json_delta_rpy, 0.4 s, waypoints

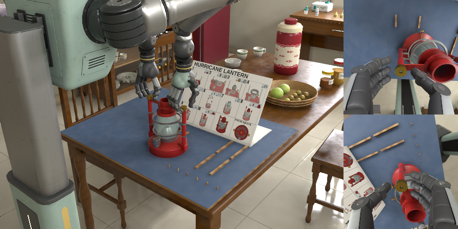R 472 -102 234, 0 0 -100, -95 31 0, 41, tips 0 -30 145, 23 29 147, 0 29 146, -23 28 146. L 468 81 236, 0 0 -100, -5 -100 0, 41, tips 0 31 145, 23 -28 147, 0 -29 147, -23 -28 147. Base. Camera -575 -951 863, 68 59 -44, 65 -76 -3

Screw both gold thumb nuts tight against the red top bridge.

{"right": {"position": {"x": 0.1, "y": 1.6, "z": 0.5}, "rotation": {"roll": 0.0, "pitch": 0.0, "yaw": 54.3}, "grip": 0.32, "thumb": {"thumb_x": 0.0, "thumb_y": -0.7, "thumb_z": -0.3}, "index": {"index_x": 0.0, "index_y": 0.1, "index_z": -0.1}, "middle": {"middle_x": 0.0, "middle_y": 0.2, "middle_z": 0.2}, "ring": {"ring_x": 0.0, "ring_y": 0.1, "ring_z": -0.1}}, "left": {"position": {"x": 0.7, "y": 0.1, "z": -0.4}, "rotation": {"roll": 0.2, "pitch": -0.3, "yaw": 21.2}, "thumb": {"thumb_x": 0.0, "thumb_y": 0.0, "thumb_z": -0.1}, "index": {"index_x": 0.0, "index_y": -0.1, "index_z": -0.1}, "middle": {"middle_x": 0.0, "middle_y": -0.3, "middle_z": -0.1}, "ring": {"ring_x": 0.0, "ring_y": -0.1, "ring_z": -0.1}}, "base": {"forward": -0.2, "left": 0.0, "turn_left": 0.0}}
